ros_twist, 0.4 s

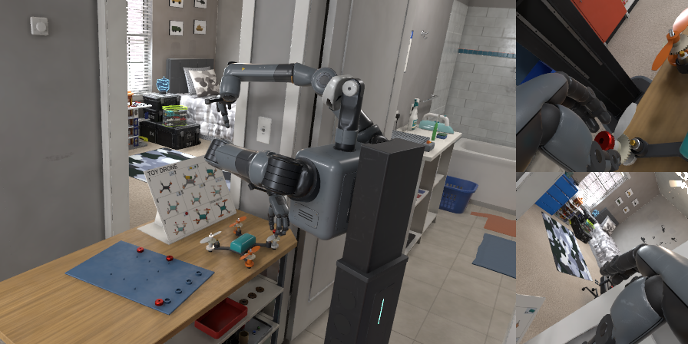R 685 -27 470, 24 -35 -90, 86 -36 37, 96, tips 17 -13 122, 29 106 123, 6 107 125, -18 107 121. L 354 -57 87, 3 0 -100, 98 -21 3, 32, tips 17 -22 123, 26 -71 124, 6 -71 124, -13 -40 67. Base. Camera -689 1024 828, 70 -64 -32, -65 -75 8

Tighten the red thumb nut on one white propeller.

right_twist: {linear: {x: 0.000, y: 0.000, z: 0.000}, angular: {x: 0.00, y: 0.00, z: 0.00}}
right_gripper: {position: 0.096}
right_thumb: {thumb_x: 0.000, thumb_y: 0.000, thumb_z: 0.000}
right_index: {index_x: 0.000, index_y: 0.000, index_z: 0.000}
right_middle: {middle_x: 0.000, middle_y: 0.000, middle_z: 0.000}
right_ring: {ring_x: 0.000, ring_y: 0.000, ring_z: 0.000}
left_twist: {linear: {x: 0.000, y: 0.003, z: -0.001}, angular: {x: -0.06, y: -0.02, z: 2.01}}
left_gripper: {position: 0.032}
left_thumb: {thumb_x: 0.000, thumb_y: 0.000, thumb_z: 0.000}
left_index: {index_x: 0.000, index_y: 0.000, index_z: 0.000}
left_middle: {middle_x: 0.000, middle_y: 0.000, middle_z: 0.000}
left_ring: {ring_x: 0.000, ring_y: 0.000, ring_z: 0.000}
cmd_vel: {linear: {x: 0.000, y: 0.000}, angular: {z: 0.000}}
